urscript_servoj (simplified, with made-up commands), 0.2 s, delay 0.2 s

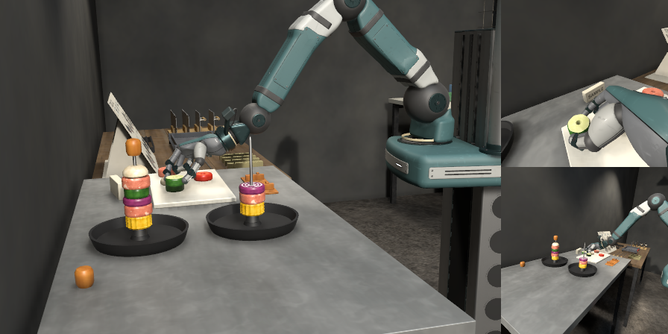R joints -13 36 110 -25 64, 694 184 910, 41 65 -64, 84 -54 0, 24, tips 15 20 124, 15 73 125, 6 45 63. Torso joints 569. Base. Camera 536 1433 1200, -1 -98 -21, -100 2 -3
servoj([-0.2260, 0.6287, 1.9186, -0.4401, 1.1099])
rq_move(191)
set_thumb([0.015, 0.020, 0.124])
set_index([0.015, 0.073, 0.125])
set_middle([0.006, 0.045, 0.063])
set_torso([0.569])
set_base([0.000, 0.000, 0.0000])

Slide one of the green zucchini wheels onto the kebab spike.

servoj([-0.3152, 0.4430, 2.0072, -0.3443, 1.1059])
rq_move(229)
set_thumb([0.015, 0.024, 0.123])
set_index([0.016, 0.069, 0.125])
set_middle([0.006, 0.045, 0.066])
set_base([0.000, 0.000, 0.0001])
